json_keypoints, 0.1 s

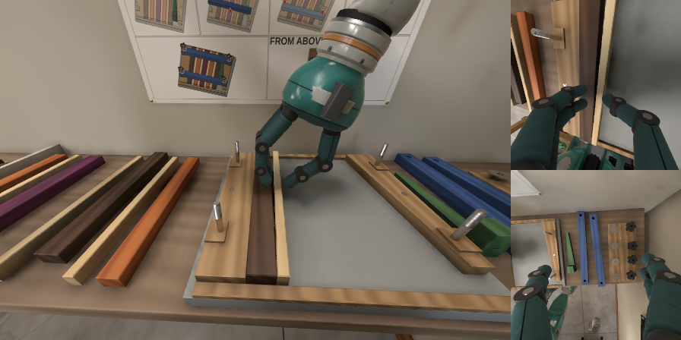R 435 -354 255, 25 3 -97, 10 -99 0, 126, tips 0 -75 146, 12 74 147, -12 74 147. L 407 7 66, -4 34 -94, 11 -93 -34, 21, tips 0 18 146, 12 -21 148, -12 -20 148. Base. Head 9 33. Camera 196 13 210, 83 13 -55, 15 -99 0
{"right": {"points": [404.1, -357.5, 370.6, 427.3, -281.4, 254.8, 442.1, -426.7, 254.4], "thumb": [0.0, -75.0, 145.5], "index": [11.5, 73.7, 146.7], "middle": [-11.5, 73.7, 146.7]}, "left": {"points": [411.1, -33.7, 178.5, 409.1, -12.3, 58.7, 404.5, 25.9, 72.6], "thumb": [0.0, 17.7, 145.8], "index": [11.5, -20.6, 148.2], "middle": [-11.5, -20.0, 148.1]}, "base": [0.0, 0.0, 0.000], "head": [0.150, 0.580]}

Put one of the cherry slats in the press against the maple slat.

{"right": {"points": [404.2, -357.6, 370.2, 427.3, -281.5, 254.4, 442.2, -426.9, 254.0], "thumb": [0.0, -74.9, 145.6], "index": [11.5, 73.6, 146.8], "middle": [-11.5, 73.6, 146.8]}, "left": {"points": [411.0, -33.9, 178.9, 408.6, -10.8, 59.6, 404.4, 24.4, 72.5], "thumb": [0.0, 17.6, 145.8], "index": [11.5, -17.2, 146.7], "middle": [-11.5, -16.9, 146.9]}, "base": [0.0, -0.1, 0.000], "head": [0.149, 0.578]}
